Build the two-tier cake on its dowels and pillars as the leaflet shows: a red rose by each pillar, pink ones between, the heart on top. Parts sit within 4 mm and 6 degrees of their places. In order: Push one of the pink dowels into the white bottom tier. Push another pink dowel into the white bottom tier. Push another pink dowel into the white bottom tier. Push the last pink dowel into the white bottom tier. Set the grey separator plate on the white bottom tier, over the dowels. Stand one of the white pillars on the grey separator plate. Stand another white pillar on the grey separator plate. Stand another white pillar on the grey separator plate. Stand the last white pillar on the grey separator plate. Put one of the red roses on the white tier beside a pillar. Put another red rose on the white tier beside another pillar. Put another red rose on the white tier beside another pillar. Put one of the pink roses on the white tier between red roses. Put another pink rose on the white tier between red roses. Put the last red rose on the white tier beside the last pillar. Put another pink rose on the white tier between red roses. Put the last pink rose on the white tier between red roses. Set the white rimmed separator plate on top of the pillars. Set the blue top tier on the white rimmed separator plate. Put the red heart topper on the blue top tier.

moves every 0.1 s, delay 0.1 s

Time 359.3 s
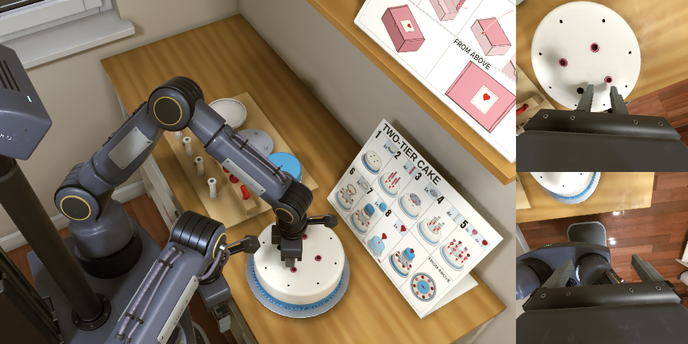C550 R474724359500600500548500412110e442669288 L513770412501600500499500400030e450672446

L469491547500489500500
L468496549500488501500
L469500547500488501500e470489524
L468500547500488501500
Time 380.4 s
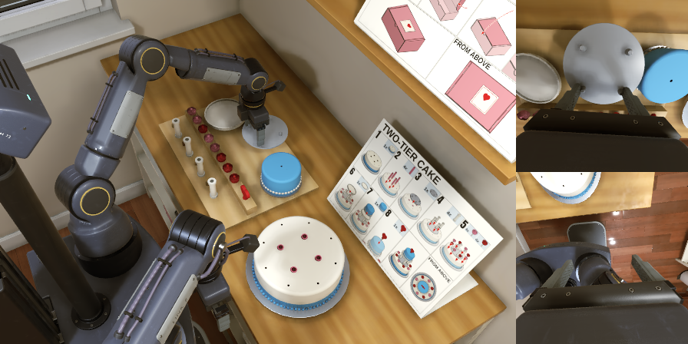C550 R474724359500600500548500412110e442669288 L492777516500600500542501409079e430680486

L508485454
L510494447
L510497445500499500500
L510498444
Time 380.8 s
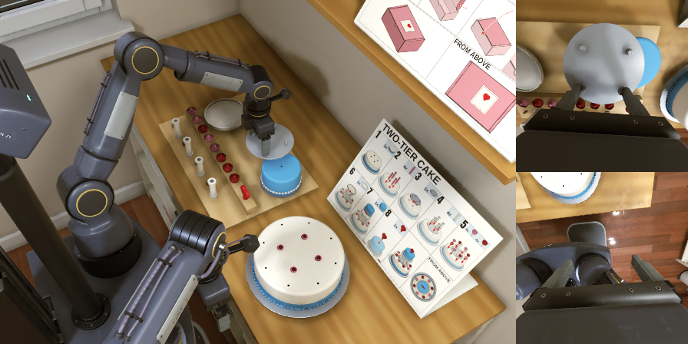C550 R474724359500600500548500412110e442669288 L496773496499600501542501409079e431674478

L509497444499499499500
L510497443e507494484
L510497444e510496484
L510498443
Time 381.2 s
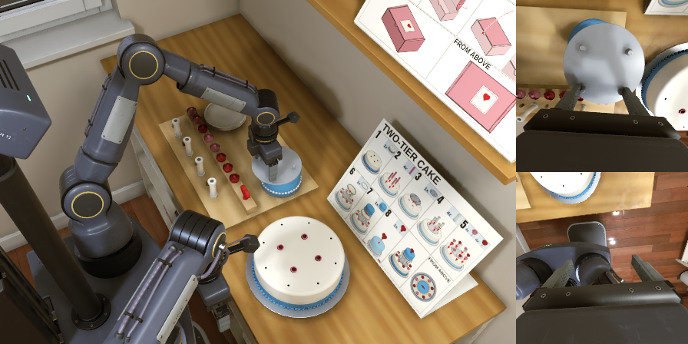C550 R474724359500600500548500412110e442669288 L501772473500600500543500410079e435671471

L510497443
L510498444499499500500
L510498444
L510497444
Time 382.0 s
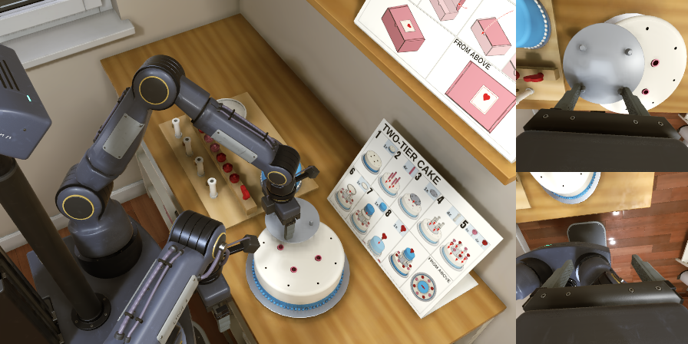C550 R474724359500600500548500412110e442669288 L510771429500600500544500410079e446670453

L508503457500499499500
L505506472
L501508487
L499506496499500500500
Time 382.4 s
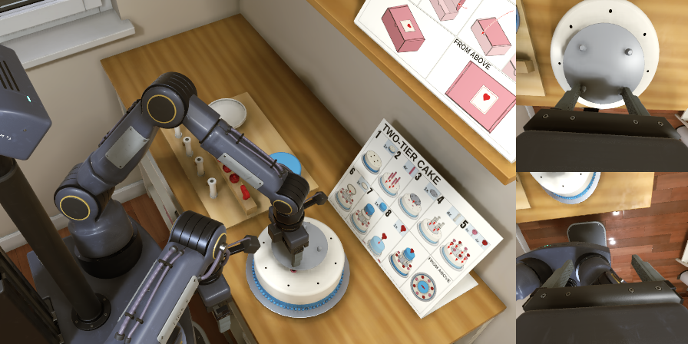C550 R474724359500600500548500412110e442669288 L513773414500600500545500411079e452673443

hold
hold
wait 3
L498499502
hold
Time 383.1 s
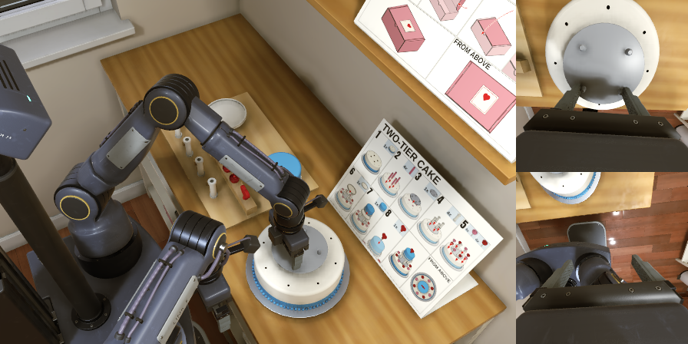C550 R474724359500600500548500412110e442669288 L513774413500600500545500410079e453673442

hold
hold
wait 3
L499503500
L499506500501501500500
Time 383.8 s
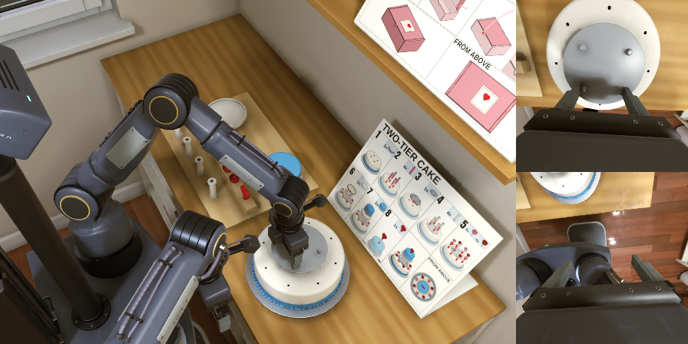C550 R474724359500600500548500412110e442669288 L513774414500600500545500410079e453674443

L498508501
L499507500
L499508500
L499507500
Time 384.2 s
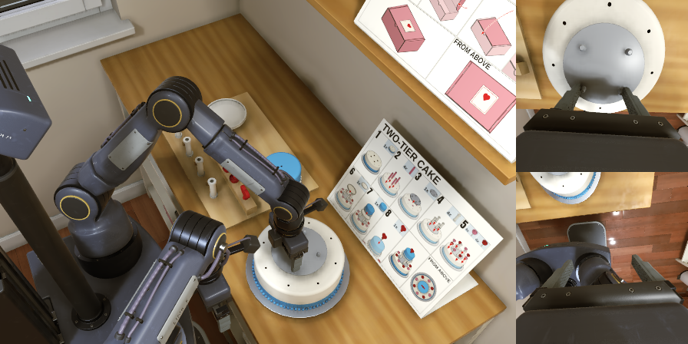C550 R474724359500600500548500412110e442669288 L513777414500600500544500410079e454675442

L498504501
hold
hold
hold
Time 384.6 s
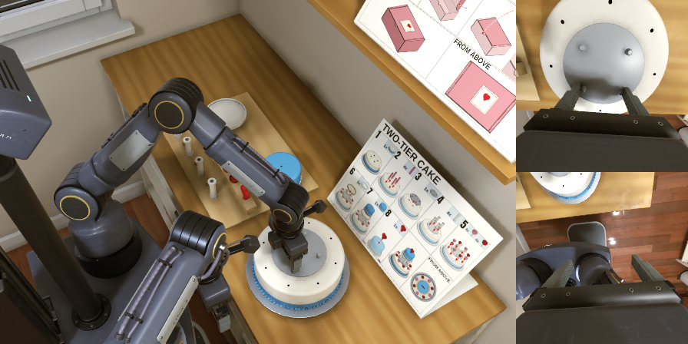C550 R474724359500600500548500412110e442669288 L513779414500600500544500410079e455675442

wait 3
L499500500500500500511
hold
hold
L498499500
hold
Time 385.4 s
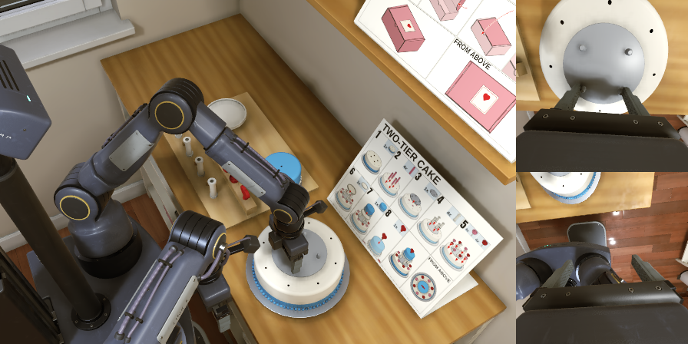C550 R474724359500600500548500412110e442669288 L513779414500600501544501410087e455676442

hold
L498496501
L498490501
L494481506500500500460e490492509
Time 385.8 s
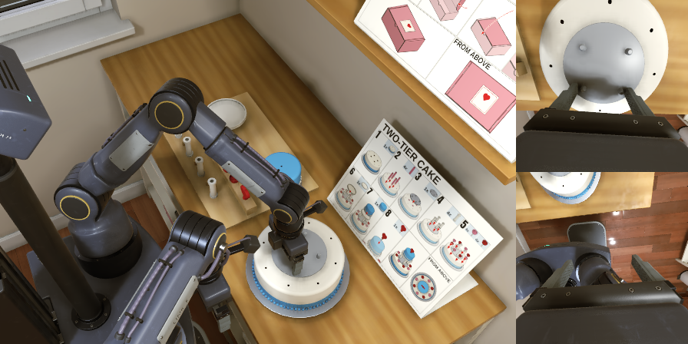C550 R474724359500600500548500412110e442669288 L513779414500600501544501410090e455675442

L488472513500500500460
L481472523500500500460
L473480532500499500500
L467492539500499500460
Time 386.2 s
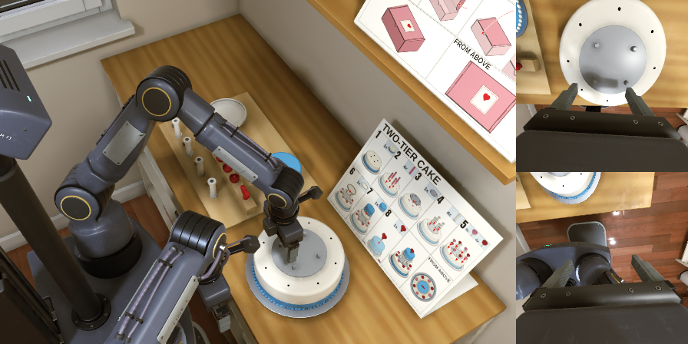C550 R474724359500600500548500412110e442669288 L508768420500600500544500410077e444668449

L465500542500499500468
L465505543
L465506542500499500500
L465507541
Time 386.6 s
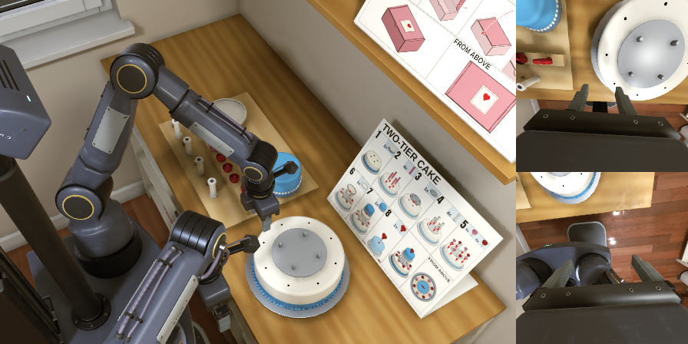C550 R474724359500600500548500412110e442669288 L494769437500600500545500411047e432663458

L465507542
L466507542500499500500
L466507542
L466507541
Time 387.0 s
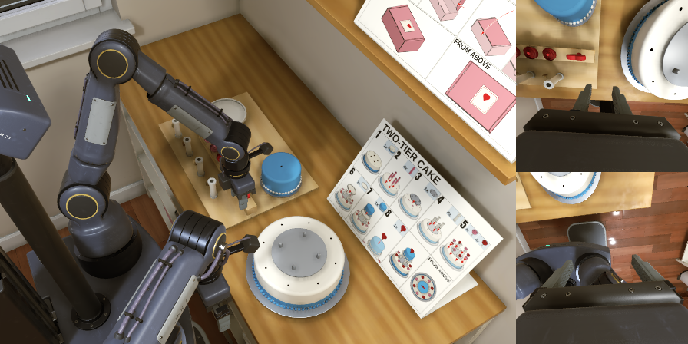C550 R474724359500600500548500412110e442669288 L479772455501600500546500411038e419661464

L466508540
L468509537500499500500
L472511533
L480511525
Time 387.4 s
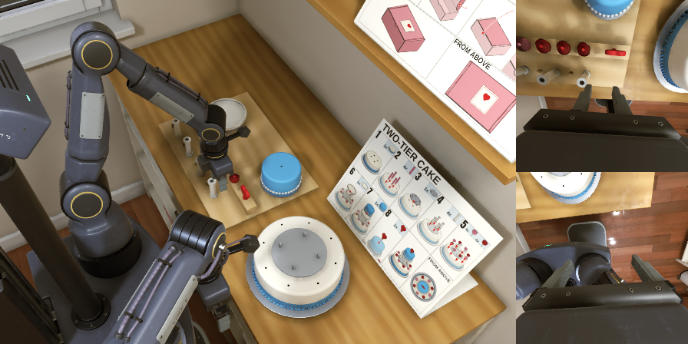C550 R474724359500600500548500412110e442669288 L466775471501600499547499412038e411660468

L487510515
L494507506501499501500
L497503502
hold
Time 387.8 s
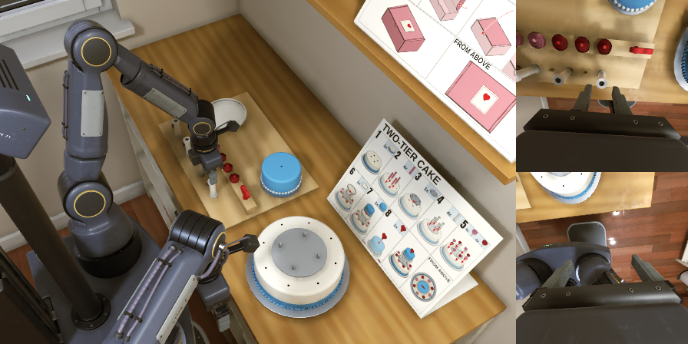C550 R474724359500600500548500412110e442669288 L461779476500600500547500412038e411661470

hold
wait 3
L501500499
hold
hold
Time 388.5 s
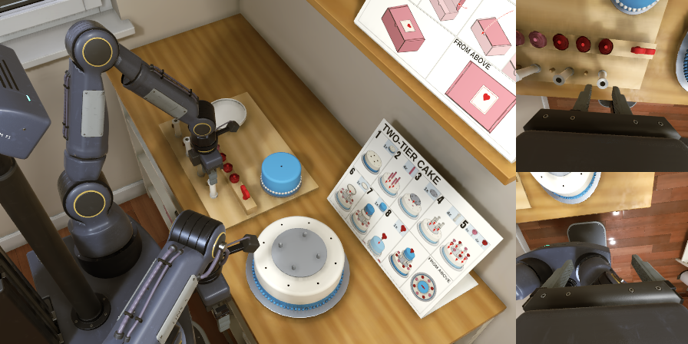C550 R474724359500600500548500412110e442669288 L461779476500600500547500412038e411661470

hold
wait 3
L500504500
L501509500500501499500
L501513501
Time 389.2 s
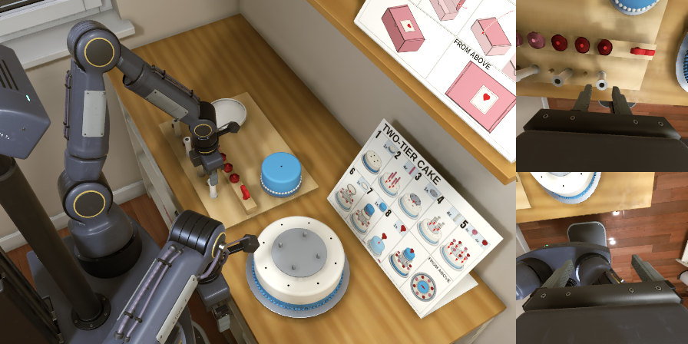C550 R474724359500600500548500412110e442669288 L462781476500600500547500412038e413662470

L500514501
L499512500
L499509500
L499505499
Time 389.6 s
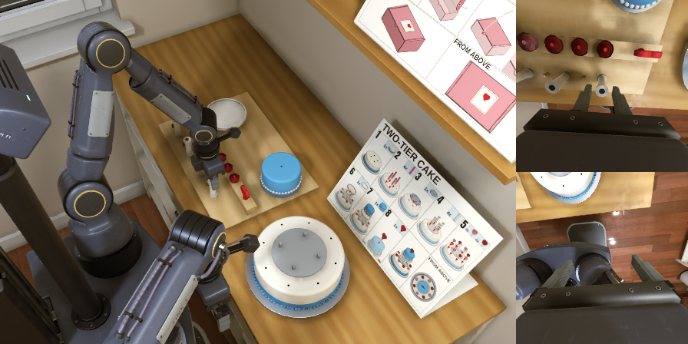C550 R474724359500600500548500412110e442669288 L462786477501600500547500412038e416663472

hold
hold
L499500500500500500462
hold
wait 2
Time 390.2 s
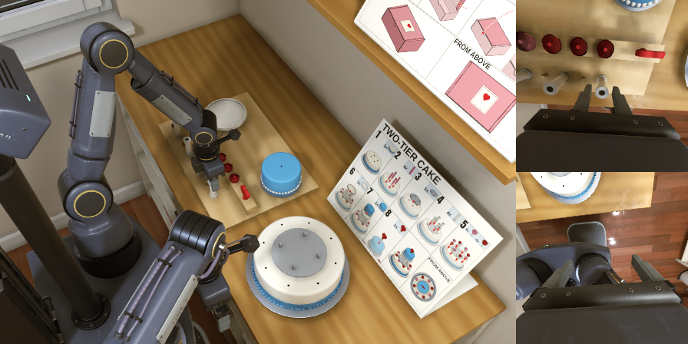C550 R474724359500600500548500412110e442669288 L462787477501600500547500412038e417664472

hold
hold
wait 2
L499498500
L499492500
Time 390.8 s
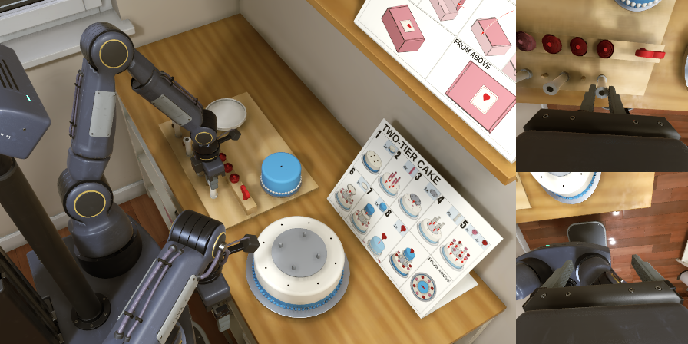C550 R474724359500600500548500412110e442669288 L462787477501600500547500412023e417664472

L500485499
L501476499
L502470497
L509464490500502500500
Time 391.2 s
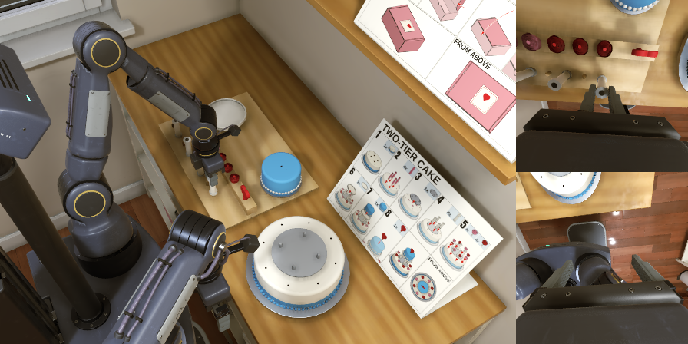C550 R474724359500600500548500412110e442669288 L462780476501600500547500412023e410661469

L519462481500505500500
L528468473499507501500
L534478468499508501500
L537487465500508500500
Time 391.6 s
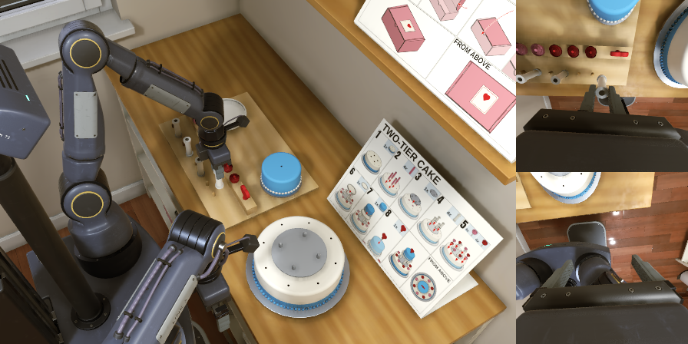C550 R474724359500600500548500412110e442669288 L471766468500600500540500408023e411659466

L539491464500509499500
L538493465500509499500e531508497
L539494464500509500500
L538494463500509500500
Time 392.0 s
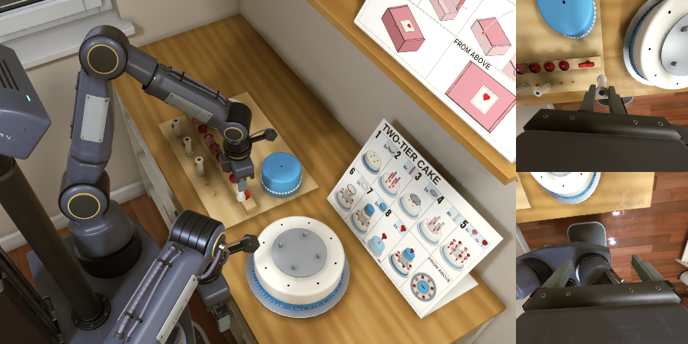C550 R474724359500600500548500412110e442669288 L488762453500600500528500404023e424662464

L538494463500509500500
L538493464500508499500
L538493464500508499500
L539494464500509499500
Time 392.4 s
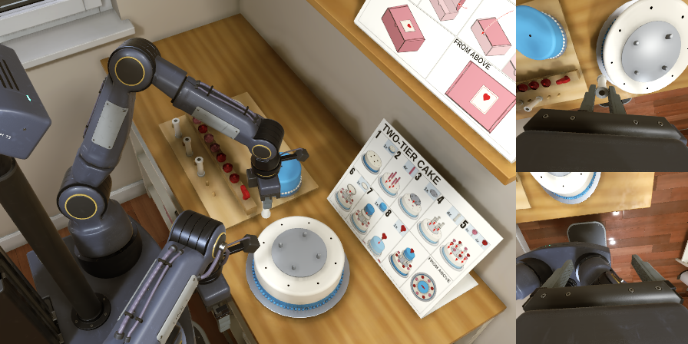C550 R474724359500600500548500412110e442669288 L505760438500600500516500401023e439667458

L538494465500509500500
L537494464499509500500
L537495464500509499500
L533498469500508499500
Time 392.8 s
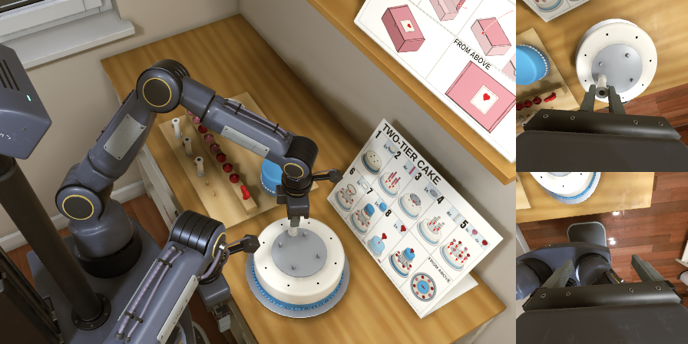C550 R474724359500600500548500412110e442669288 L521758423499600500503500400023e453675448

L528501474500507499500
L519505483
L510506490500502499500
L503504497
